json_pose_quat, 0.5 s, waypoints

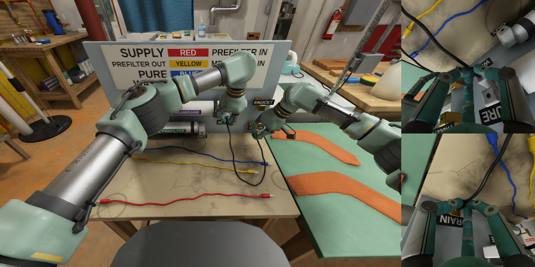R 602 -243 80, 22 31 -93, -19 94 27, 3, tips 0 -20 143, 4 1 146, -5 2 147. L 598 -118 160, 25 -3 -97, 23 97 3, 4, tips 0 20 144, 2 -1 146, -6 -2 148. Base. Head 0 41. Camera 106 -3 528, 75 0 -66, 0 -100 0
{"right": {"position": [0.602, -0.243, 0.080], "rotation": [0.123, -0.079, 0.978, 0.147], "gripper": 0.003, "thumb": [0.000, -0.020, 0.143], "index": [0.004, 0.001, 0.146], "middle": [-0.005, 0.002, 0.147]}, "left": {"position": [0.598, -0.118, 0.160], "rotation": [0.126, 0.119, 0.985, 0.000], "gripper": 0.004, "thumb": [0.000, 0.020, 0.144], "index": [0.002, -0.001, 0.146], "middle": [-0.006, -0.002, 0.148]}, "base": [0.000, 0.000, 0.000], "head": [-0.001, 0.720]}

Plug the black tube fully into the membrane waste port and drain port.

{"right": {"position": [0.612, -0.243, 0.081], "rotation": [0.126, -0.080, 0.978, 0.147], "gripper": 0.057, "thumb": [0.000, 0.017, 0.116], "index": [-0.040, -0.023, 0.085], "middle": [0.040, -0.024, 0.082]}, "left": {"position": [0.609, -0.115, 0.157], "rotation": [0.128, 0.119, 0.985, 0.001], "gripper": 0.058, "thumb": [0.000, -0.017, 0.116], "index": [-0.040, 0.024, 0.085], "middle": [0.041, 0.023, 0.082]}, "head": [0.000, 0.720]}
